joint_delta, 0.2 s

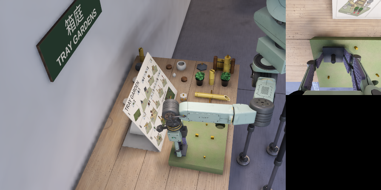R joints -56 107 88 81 75 103 9, 755 159 912, -12 9 -99, -57 -82 0, 59. Torso joints 590. Base. Camera 1095 949 2091, -18 -70 -69, -94 33 -10

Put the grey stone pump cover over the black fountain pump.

R501499501498501500501513 B500500500
